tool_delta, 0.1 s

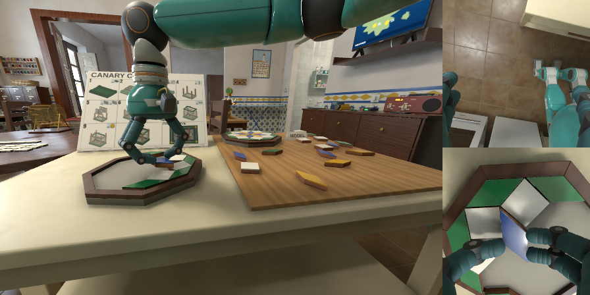R -129 117 310, -1 100 -1, -74 -1 -68, 20, tips 0 -20 130, 12 18 130, -12 18 130. L -401 -112 -21, 1 100 0, 95 0 32, 126, tips 0 75 145, 12 -74 147, -12 -74 147. Base. Head -19 16. Camera 156, 0 27 96, 100 0 0

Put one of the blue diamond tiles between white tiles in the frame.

R500499500500500500485t500506497i500497498m500495498 L500500500 B500500500 E501500
